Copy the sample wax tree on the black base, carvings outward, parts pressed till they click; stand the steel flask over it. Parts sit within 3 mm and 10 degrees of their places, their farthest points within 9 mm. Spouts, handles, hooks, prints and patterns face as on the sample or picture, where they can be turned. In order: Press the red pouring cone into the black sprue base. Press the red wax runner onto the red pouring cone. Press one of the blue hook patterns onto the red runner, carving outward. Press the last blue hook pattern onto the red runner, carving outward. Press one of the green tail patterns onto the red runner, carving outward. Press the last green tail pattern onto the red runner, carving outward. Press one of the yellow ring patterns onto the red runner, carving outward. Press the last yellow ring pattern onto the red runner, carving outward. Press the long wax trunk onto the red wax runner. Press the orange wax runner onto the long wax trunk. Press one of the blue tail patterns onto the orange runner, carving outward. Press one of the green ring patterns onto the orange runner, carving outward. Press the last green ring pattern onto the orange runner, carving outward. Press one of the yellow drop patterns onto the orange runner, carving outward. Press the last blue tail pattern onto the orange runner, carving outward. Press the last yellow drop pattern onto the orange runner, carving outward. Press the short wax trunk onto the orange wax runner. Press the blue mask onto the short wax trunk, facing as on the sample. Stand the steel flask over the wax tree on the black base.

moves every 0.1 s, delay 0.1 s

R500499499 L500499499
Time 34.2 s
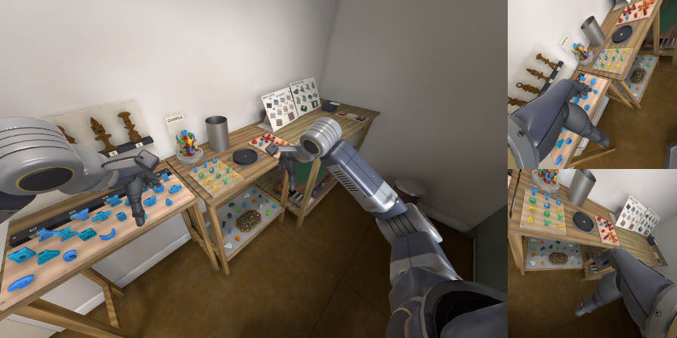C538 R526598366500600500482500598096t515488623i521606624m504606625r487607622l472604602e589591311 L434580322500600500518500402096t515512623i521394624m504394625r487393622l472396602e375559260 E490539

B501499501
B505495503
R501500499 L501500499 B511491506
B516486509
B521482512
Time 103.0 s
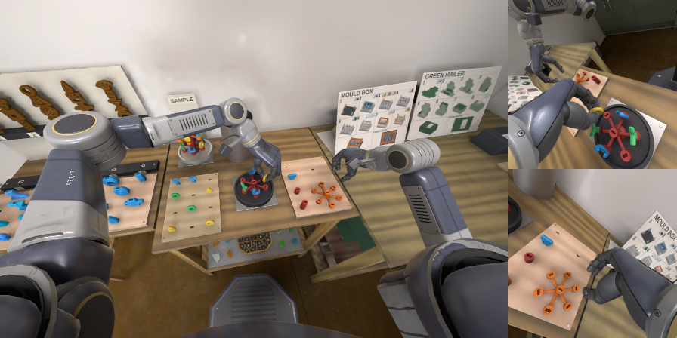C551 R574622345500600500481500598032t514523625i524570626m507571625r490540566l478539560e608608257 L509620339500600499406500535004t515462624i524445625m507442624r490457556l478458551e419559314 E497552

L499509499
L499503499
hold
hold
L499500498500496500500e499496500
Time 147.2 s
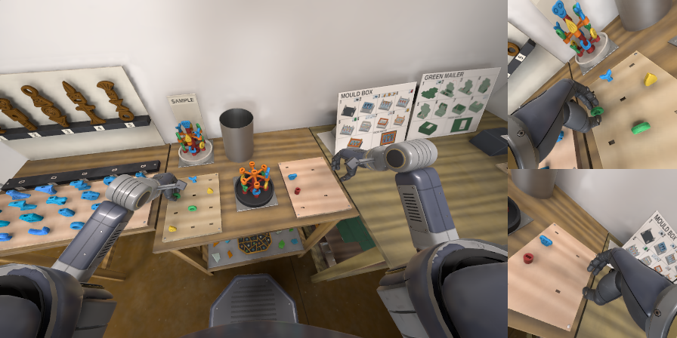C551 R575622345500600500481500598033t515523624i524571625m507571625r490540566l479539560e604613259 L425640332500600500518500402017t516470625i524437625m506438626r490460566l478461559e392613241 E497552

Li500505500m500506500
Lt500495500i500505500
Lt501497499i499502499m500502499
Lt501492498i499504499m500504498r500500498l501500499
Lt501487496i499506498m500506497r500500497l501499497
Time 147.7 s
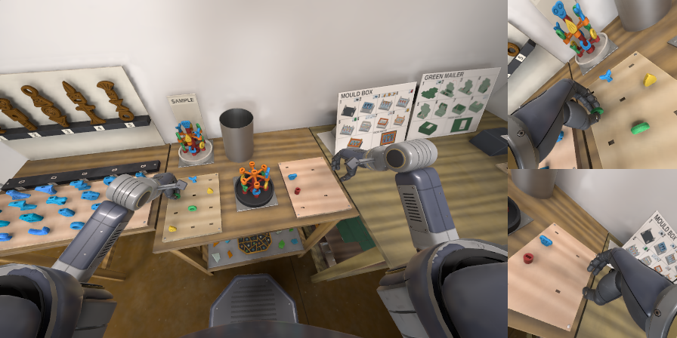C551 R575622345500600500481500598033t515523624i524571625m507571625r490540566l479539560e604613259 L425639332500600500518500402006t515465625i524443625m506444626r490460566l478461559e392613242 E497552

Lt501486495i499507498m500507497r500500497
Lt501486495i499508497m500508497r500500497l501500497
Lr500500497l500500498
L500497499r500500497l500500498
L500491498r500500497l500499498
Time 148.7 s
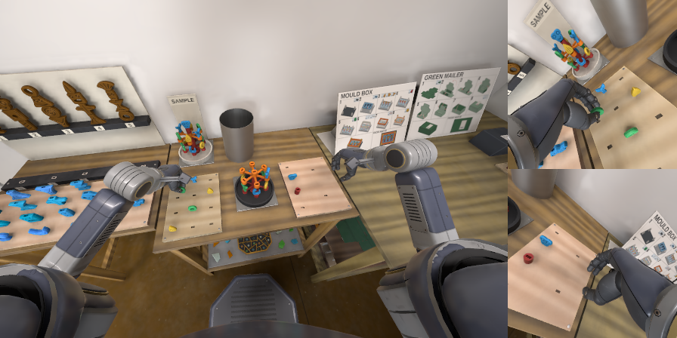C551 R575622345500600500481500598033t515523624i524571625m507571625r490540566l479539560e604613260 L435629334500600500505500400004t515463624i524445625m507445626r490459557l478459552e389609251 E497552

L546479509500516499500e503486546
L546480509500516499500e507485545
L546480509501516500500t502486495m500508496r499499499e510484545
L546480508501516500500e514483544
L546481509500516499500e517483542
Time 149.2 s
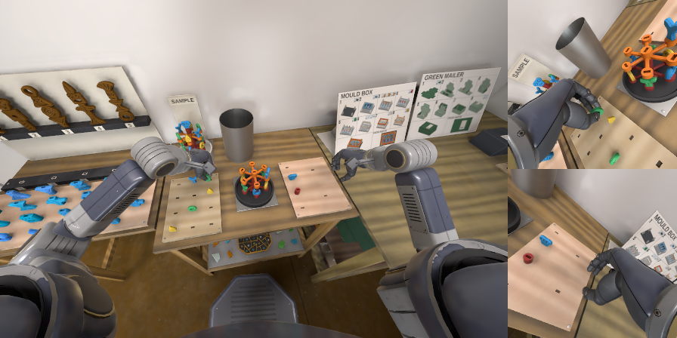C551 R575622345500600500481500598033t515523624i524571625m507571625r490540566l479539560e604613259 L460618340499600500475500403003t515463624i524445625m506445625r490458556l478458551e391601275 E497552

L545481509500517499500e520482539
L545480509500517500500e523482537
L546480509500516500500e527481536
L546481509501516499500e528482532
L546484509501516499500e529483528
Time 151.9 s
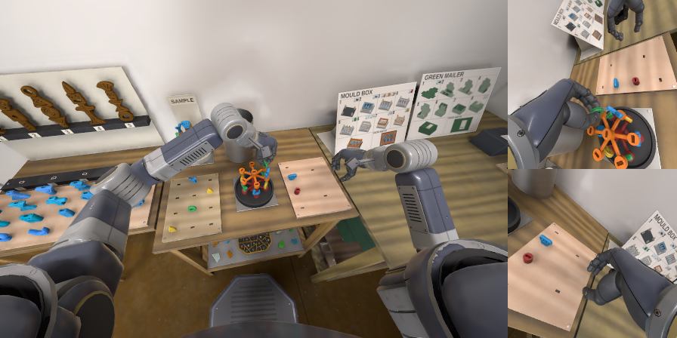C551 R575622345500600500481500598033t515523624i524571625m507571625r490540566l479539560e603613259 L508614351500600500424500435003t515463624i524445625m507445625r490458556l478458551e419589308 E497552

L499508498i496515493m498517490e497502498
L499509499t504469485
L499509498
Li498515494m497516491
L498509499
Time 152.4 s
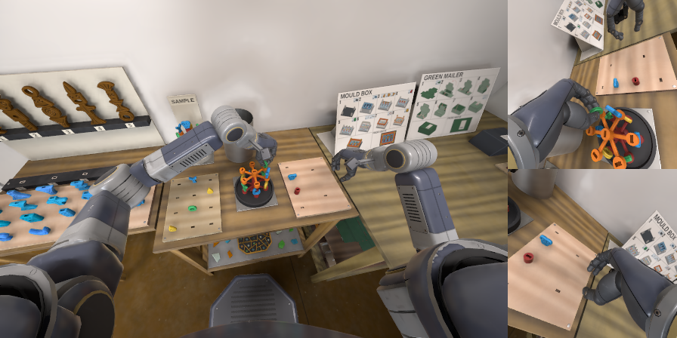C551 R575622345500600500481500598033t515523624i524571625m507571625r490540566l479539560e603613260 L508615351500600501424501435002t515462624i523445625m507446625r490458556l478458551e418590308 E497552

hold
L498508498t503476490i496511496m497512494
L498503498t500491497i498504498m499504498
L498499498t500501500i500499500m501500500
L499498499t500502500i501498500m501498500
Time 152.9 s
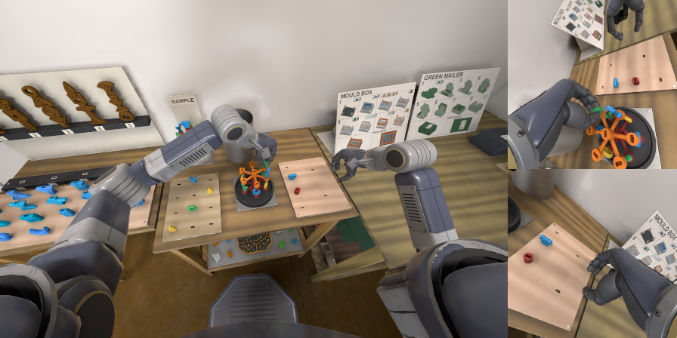C551 R575622346500600500481500598033t515523624i524571625m507571625r490540566l479539560e603613260 L508614351500600500424500435003t515463624i524445625m506445625r490458556l478458551e418589308 E497552

Lt500502500i500497500m500497500
L499499498t500503500i500496500m500496500
Lt500506500i500493500m500493500r500501504l500500502
Lm499494500l501502505
Lt500503500i499496500r501503504l500501503
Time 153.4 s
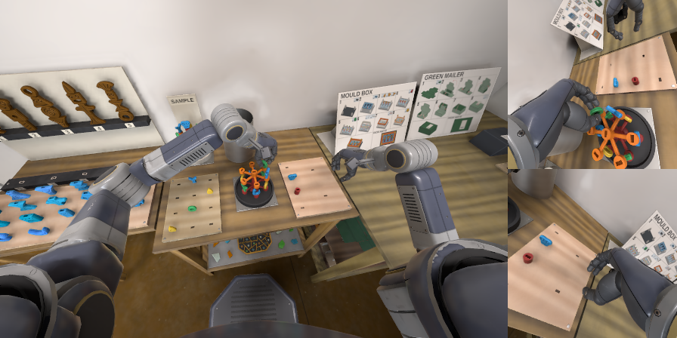C551 R575622345500600500481500598033t515523624i524571625m507571625r490540566l479539560e604613259 L508614351500600500424500435016t515469624i525438625m508438625r490458558l478458552e419589308 E497552

Lr500501505l501502504
L499498499r500500505l501501504
L499493499l501501503
L497487498500499500500r500500502l500500502
L485487492500494500500
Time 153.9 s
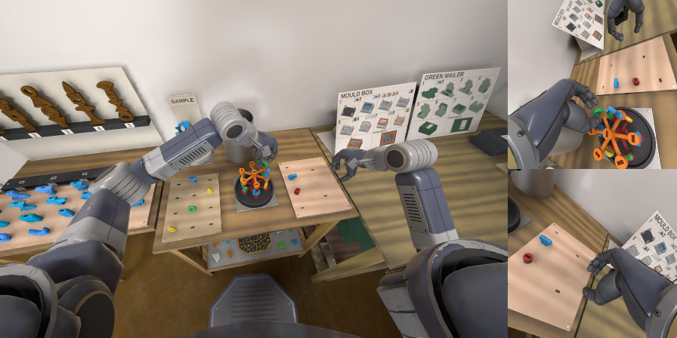C551 R575622345500600500481500598033t515523624i524571625m507571625r490540566l479539560e604613259 L508612351500600500424500434021t515471624i524436625m507436625r490460565l479461559e419588308 E497552

L471491485500488500500
L460500480500483500500e470508481
L453509477500480500500t500502500i499503499m500497500e467513474
L447516476500478501500i496517497e468518469
L441519476499477503500i491534498e471519466
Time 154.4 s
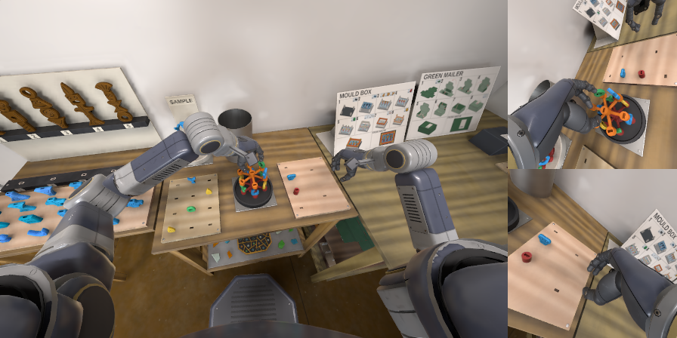C551 R574623345500600500481500598033t515523624i524571625m507571625r490540566l479539560e602613259 L491611342503600501444503417041t515472624i535399624m507434625r490460566l478461559e406591300 E497552

L436521477498476504500i484552500e472518462
L444517476499478500500i494523497e477518461
L452516476499479501500i499499500e482517461
L458516477499479501500i501492502e484516457
L459517478499479501500e486515451
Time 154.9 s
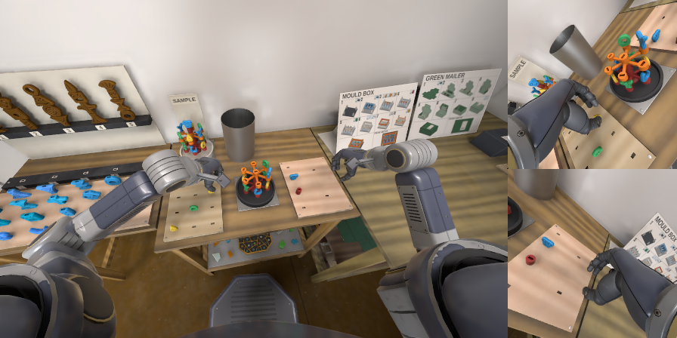C551 R575622345500600500481500598033t515523624i524571625m507571625r490540566l479539560e605613260 L465620330501600501482501402023t515473624i523438624m507433625r490460566l478461559e395602279 E497552

L457520478499479501500e490515448
L460523480499481501500e494513449
L467526484500484500500e498509454
L481526490500490500500
L494525496500495501500
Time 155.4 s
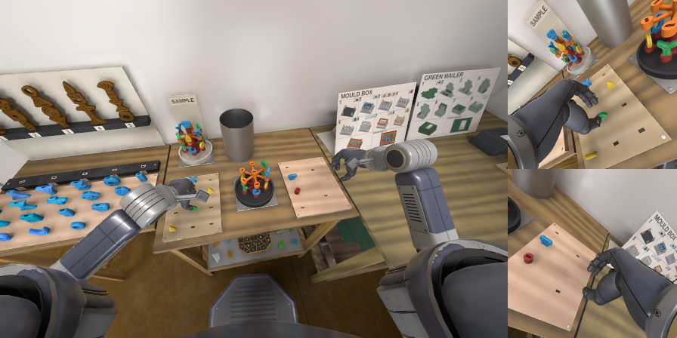C551 R575622345500600500481500598033t515523624i524571625m507571625r490540566l479539560e604613260 L444632320501600501516500401025t515473624i524434625m507433625r490460566l478461559e389609251 E497552

L500518499
L500511500
L500505499
hold
hold
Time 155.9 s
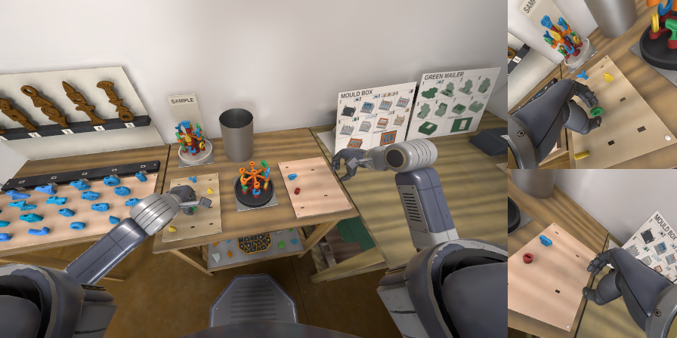C551 R575622345500600500481500598033t515523624i524571625m507571625r490540566l479539560e604613260 L443640320500600500519500402025t515473624i524434625m507433625r490460566l478461559e390611245 E497552

hold
Lt500496500i500503500m500504500
L499500500t500495500
Lt500495500i500504500m500505500
Lt500496500i500504500m500505500
Lt500496500i500504500m500505500
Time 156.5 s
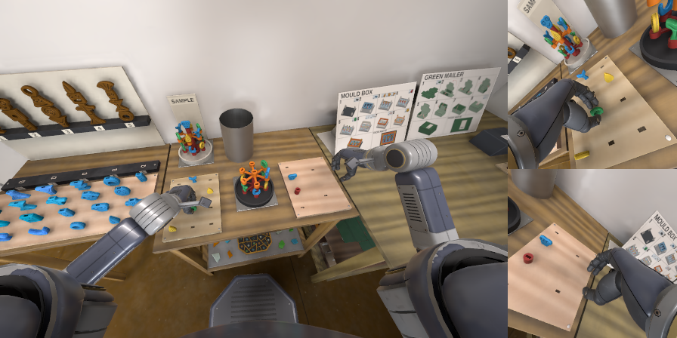C551 R575622345500600500481500598033t515523624i524571625m507571625r490540566l479539560e604613260 L443640320500600500519500402017t515469624i524437625m507437625r490460566l478461559e390611245 E497552

Lt500496500i500504500m500505500
Lt500496500i500504500m500504500
Lt500497500i500504500
Lt500496499i499501500m499502499
Lt501490497i499503499m499504498r500500497l500500498
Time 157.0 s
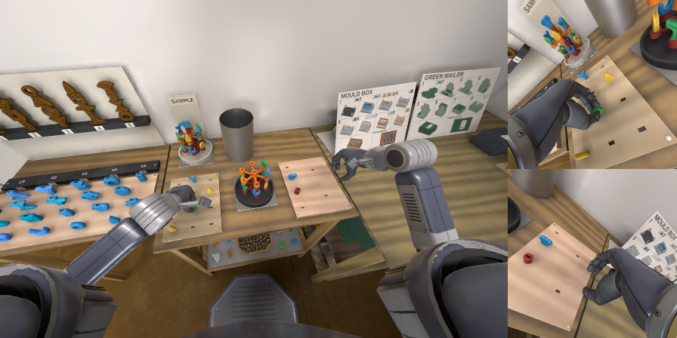C551 R575622345500600500481500598033t515523624i524571625m507571625r490540566l479539560e604613260 L443640320500600500519500402006t515464625i524442625m507443625r490460566l478461559e390611245 E497552

Lt501486495i498505498m499506497l501500497
Lr500500497
L500498499i499507498m500507497r500500497l501499498
L500492499l501499498
L502485500500502500500r500500497l500500498
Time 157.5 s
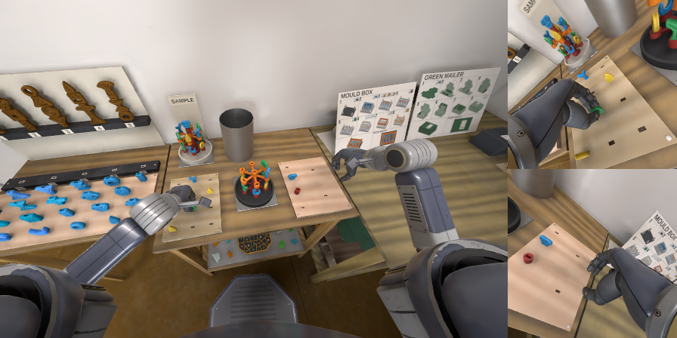C551 R575622345500600500481500598033t515523624i524571625m507571625r490540566l479539560e604613260 L443639320500600500519500402004t515462624i523442625m506444625r490460562l479460556e390611245 E497552

L514477504500511500500l500500498
L528471508500521500500r500499497l500500498
L537470512500526500500e498484549
L543471514500528500500r500499498l500499498e501480554
L545472514500529500500e506479554
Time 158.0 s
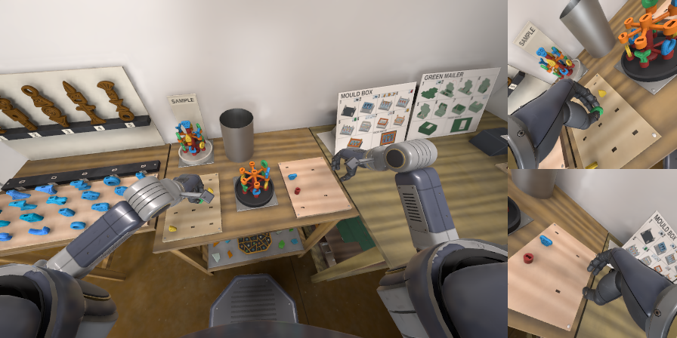C551 R575622345500600500481500598033t515523624i524571625m507571625r490540566l479539560e604613260 L454627324500600500492500400004t515462624i524443625m506444625r490459558l479460553e389607260 E497552

L546473514500529499500e511478551
L546474514500529499500r500499499l500499499e515477548
L546475513500528499500e519477544
L542479512500525499500e521480537
L536485511501521499500r499499499e520485529
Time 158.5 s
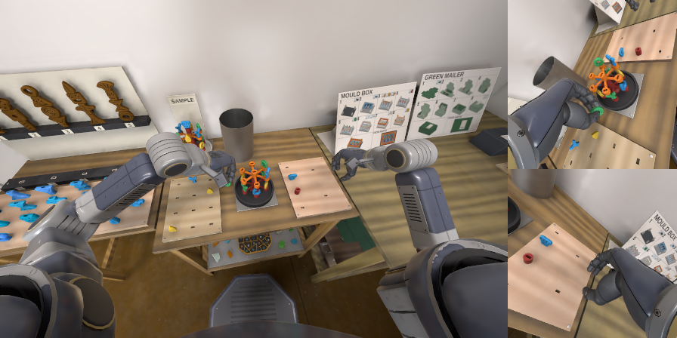C551 R575622345500600500481500598033t515523624i524571625m507571625r490540566l479539560e604613259 L479613332499600500442499419004t515462624i524443625m506444625r490458556l478458551e396594288 E497552

L523495507501514499500
L511503502500508499500
L502505500
L499502499
hold
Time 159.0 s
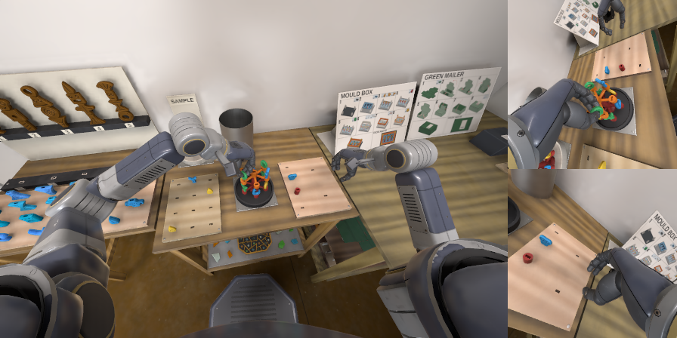C551 R575622345500600500481500598033t515523624i524571625m507571625r490540566l479539560e603613259 L490610335500600500424500435004t515462624i524443625m506444625r490457556l478458551e402591296 E497552

hold
L500502499501502500500
L501503499501505500500
L500504499
L499505499
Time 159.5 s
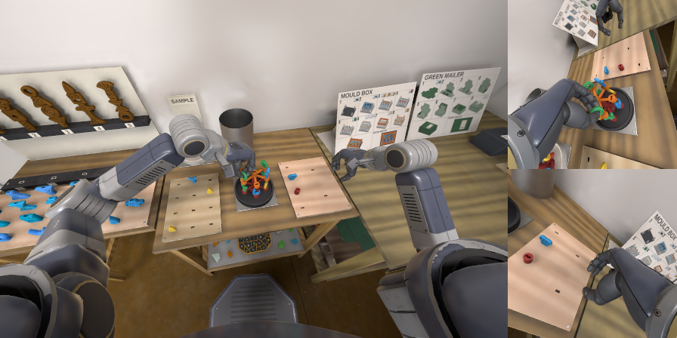C551 R575622345500600500481500598033t515523624i524571625m507571625r490540566l479539560e604613259 L490611336500600501422500438004t515462624i524443625m506444625r490457556l478458551e402591296 E497552

L499506499
L499506498
hold
hold
hold
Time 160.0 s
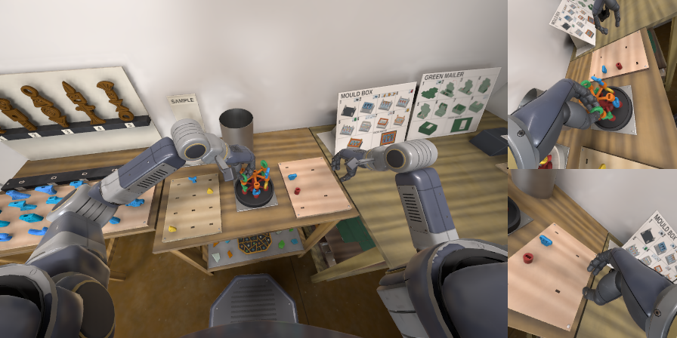C551 R575622345500600500481500598033t515523624i524571625m507571625r490540566l479539560e604613259 L490614335500600501421501438004t515462624i524443625m506444625r490457556l478458551e402593295 E497552

hold
L499504499t500484494i498508496m499508496r500499500
L499507499t502474488i497513494m499513493r500500501l501500501
L499509498t503469485i497514493m499514492
L499510499i498514494m499514493
Lr500499499l500500499
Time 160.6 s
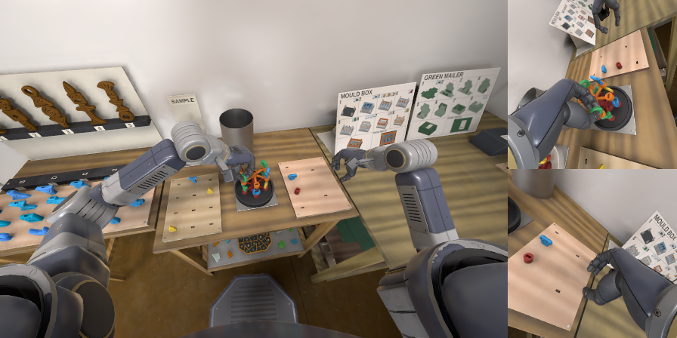C551 R575622345500600500481500598033t515523624i524571625m507571625r490540566l479539560e604613260 L490615336501600501421501438002t515462624i522444624m507445624r490458557l478458552e401594294 E497552

L500509500t504469484
hold
hold
L500503499t503476490i498510496m498511495
L500498499t501492498i499503499m499504499
L500498499t500501500i500499500m500499500
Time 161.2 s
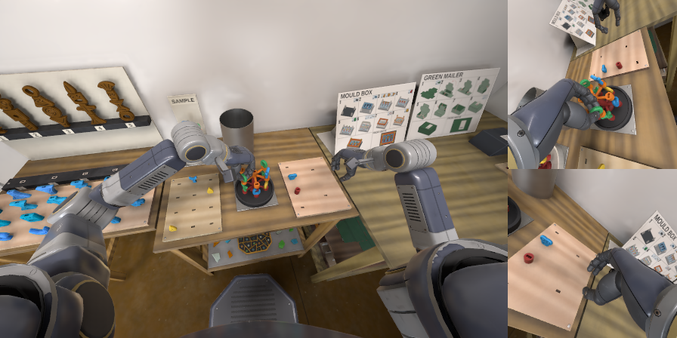C551 R575622346500600500481500598033t515523624i524571625m507571625r490540566l479539560e604613260 L490615336501600501422501438002t515462623i524445624m508445624r490457556l478458551e402594295 E497552

Lt500502500i500498500m500498500
Lt500502500i500497500m500497500
Lt500503500i500496500m500496500
Lt500505500i500494500m500494500r500502504l500502504
Lm499495500l500501503
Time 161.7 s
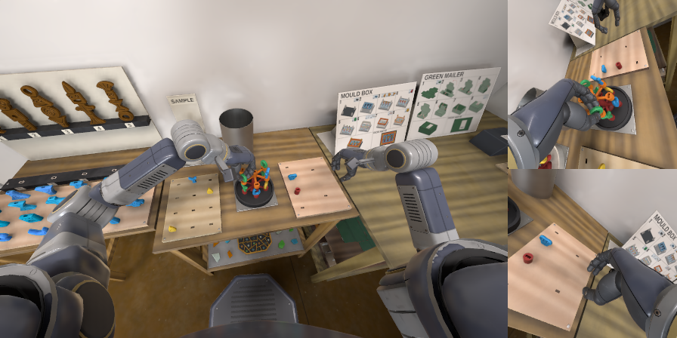C551 R575622345500600500481500598033t515523624i524571625m507571625r490540566l479539560e604613259 L490614335500600500421500438009t516465624i524441624m508442624r490457556l478458551e402594294 E497552

Li500498501m499496501r500502507l501502506
L499499499i500499501m499498501r500500504l501500503
L499492499r500500504l500500503
L497487499500498500500l500500502
L483493500500487500500r500500502e491495495
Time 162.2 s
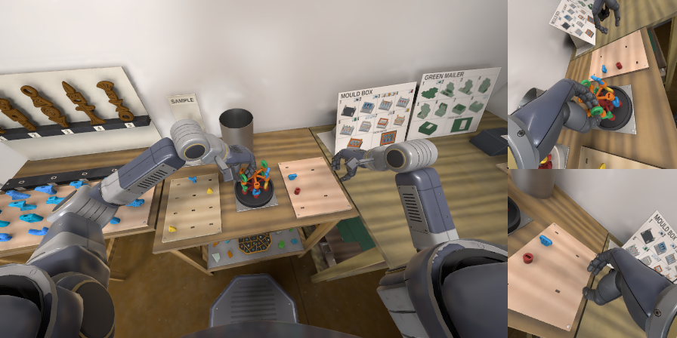C551 R575622345500600500481500598033t515523624i524571625m507571625r490540566l479539560e604613259 L490613335500600501421500438019t515470624i524436625m507436625r490459563l478460557e402593295 E497552

L467503502500474500500
L457515502500464500500r500501501l501500501
L452526502499460500500t500503500i499502499m500497500r500501501
L453530502500459500500l500501501e492522470
L456532502500460501500l500501501e497520474
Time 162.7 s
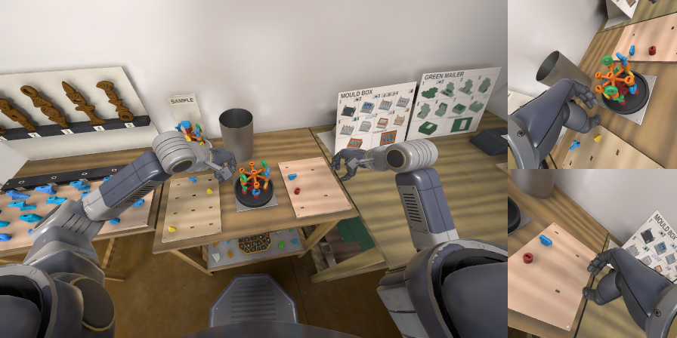C551 R575622345500600500481500598033t515523624i524571625m507571625r490540566l479539560e604613259 L473617337501600500461500408021t515471624i524435625m507435625r490460566l479460559e395598285 E497552

L464534502500464501500e503521478
L473536501500470501500e506521482
L485534500500482501500e506516485
L494529500e503511487
L499520499e502507491
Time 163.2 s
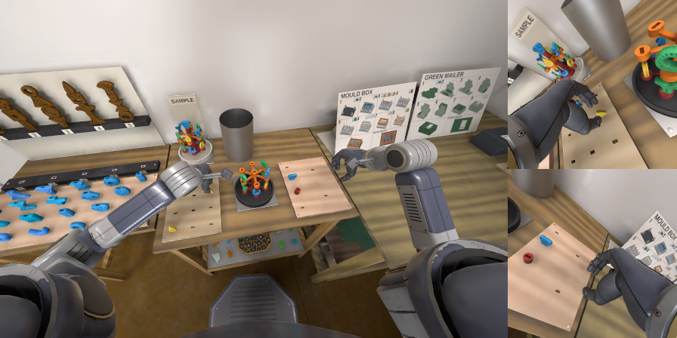C551 R575622345500600500481500598033t515523624i524571625m507571625r490540566l479539560e604613259 L456636338500600500518500402025t515473624i524433625m507433625r490460566l479461560e396609272 E497552

L500513499500500500500e501504495
L500506499
hold
hold
hold
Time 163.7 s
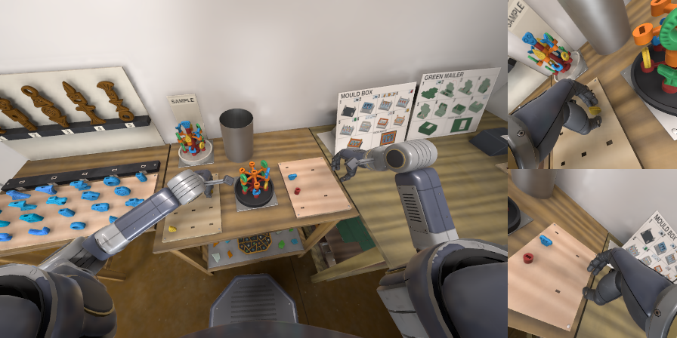C551 R575622345500600500481500598033t515523624i524571625m507571625r490540566l479539560e604613259 L456642338500600500519500402025t515473624i524433625m507433625r490460566l479461560e396611269 E497552

Lt500496500i500505500m500505500
L500499499
Lt500496500i500505500m500505500
Lt500497500i500505500m500505500
Lt500497500i500505500m500505500
Lt499497500i500505500m500505500
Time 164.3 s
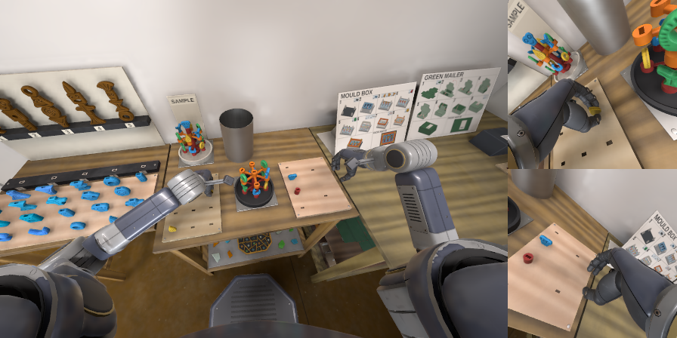C551 R575622345500600500481500598033t515523624i524571625m507571625r490540566l479539560e604613259 L456642338500600500519500402014t516468624i524439625m507439625r490460566l479461560e397611270 E497552

Lt499497500
Lt500497500
Lt500496500
Lt501496499i500503499m499503499l500500499
Lt501492497i499506498m499506497r500500497l501500498
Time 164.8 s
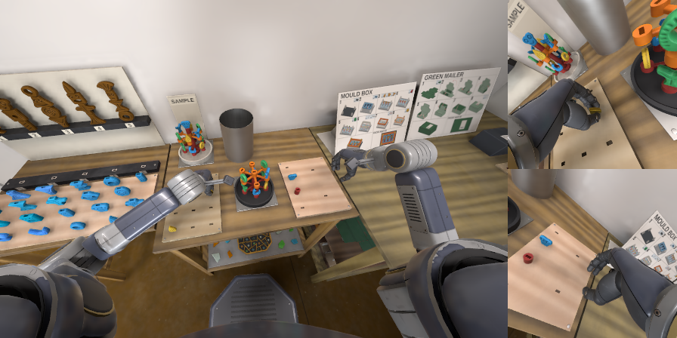C551 R575622345500600500481500598033t515523624i524571625m507571625r490540566l479539560e604613259 L456642338500600500519500402007t515465624i524444626m507443626r490460566l479461560e397611270 E497552

Lt501488495i498508497m499508496l501500497
Lr500500497
Lt501487496r500500497l501499497
L500496498t501488496r500500497
L500489498r500500497l500500498
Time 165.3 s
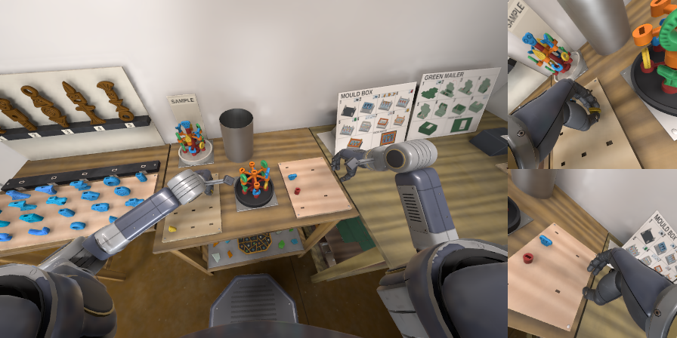C551 R575622345500600500481500598033t515523624i524571625m507571625r490540566l479539560e604613259 L456642338500600500519500402004t515464624i523445625m506445625r490460562l479461556e397611270 E497552

L505478501r500500497l500500498
L513466504
L523461509r500499498l500499498e515483544
L532462513e523478551
L539465515e532477551
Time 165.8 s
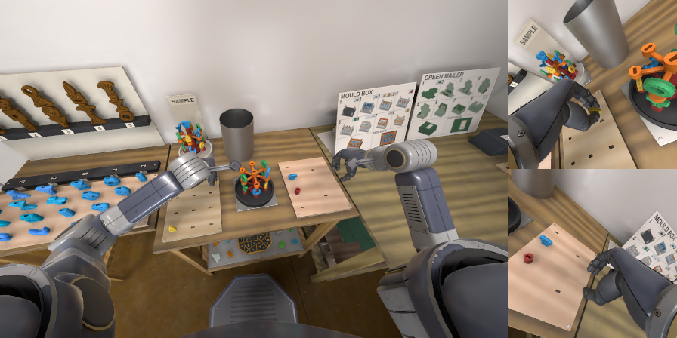C551 R575622345500600500481500598033t515523624i524571625m507571625r490540566l479539560e604613259 L463626341500600500519500402004t515464624i523445625m506445625r490460558l479460553e400606282 E497552

L542468516r499499499l500499499e537476547
L544471516e540475542
L545473516500500500500e542475536
L543480515r500499499l500499499e540479527
L538491514e535485518
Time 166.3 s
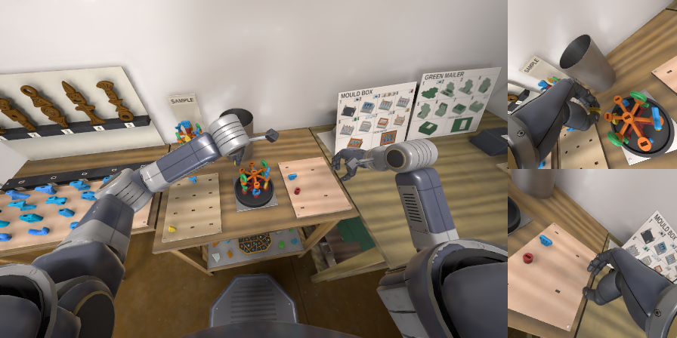C551 R575622345500600500481500598033t515523624i524571625m507571625r490540566l479539560e604613259 L487610350500600500519500402004t515464624i523445625m506445625r490459557l478459551e420593306 E497552

L526502510
L512509504
L502509500
hold
hold
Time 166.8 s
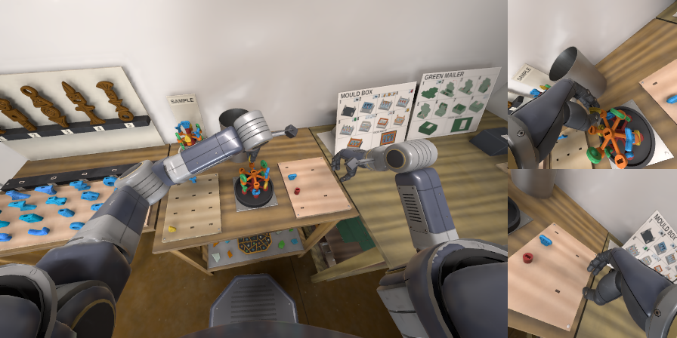C551 R574622345500600500481500598033t515523624i524571625m507571625r490540566l479539560e603613259 L496612354500600500519500402004t515464624i523445625m506445625r490458556l478458551e430590311 E497552

L499500499
hold
L499501499
L499502500
L499503500
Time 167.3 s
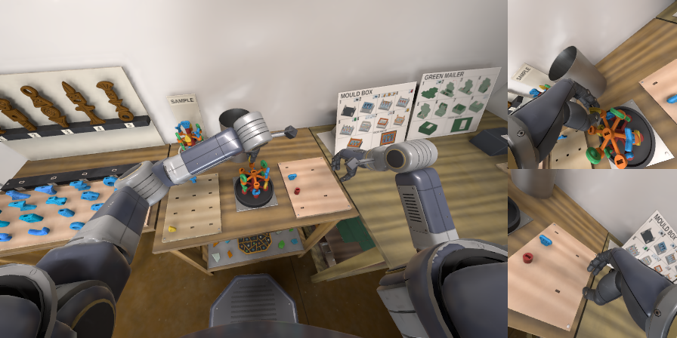C551 R575622345500600500481500598033t515523624i524571625m507571625r490540566l479539560e603613259 L496613354500600500519500402004t515464624i523445625m506445625r490458556l478458551e430590311 E497552

L499504499
L499505499
L499506499
L499505499
Lt500488496i499507497r500499500
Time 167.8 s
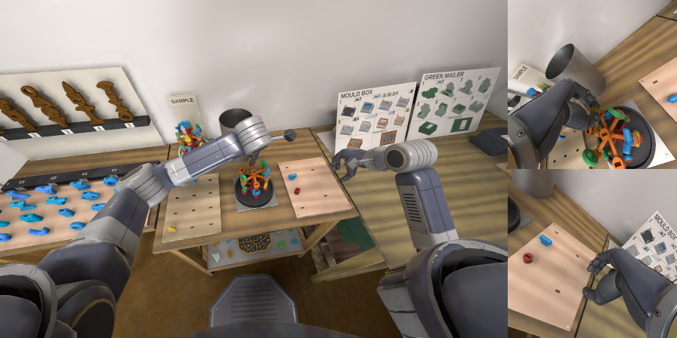C551 R575622345500600500481500598033t515523624i524571625m507571625r490540566l479539560e603613259 L496616355500600500519500402004t515464624i523445625m506445625r490458556l478458551e430592310 E497552

hold
hold
hold
hold
L498500499
hold
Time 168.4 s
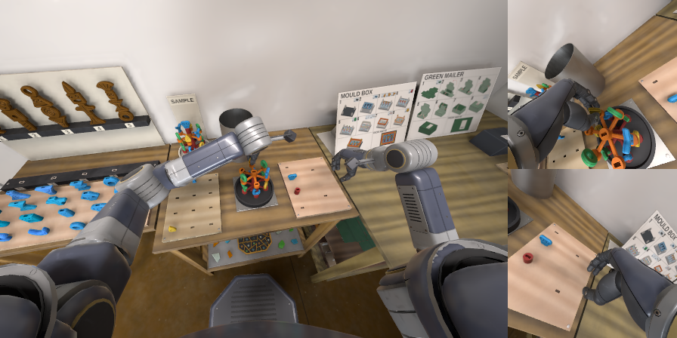C551 R575622345500600500481500598033t515523624i524571625m507571625r490540566l479539560e603613259 L497616355500600500519500402004t514464624i523446625m506445625r490457556l478458551e430592310 E497552

hold
hold
L499504498t502480492i498511496m500510495l501501501
L499507498t503470486i497515493m499515492
L499509498i496516493
L499510498
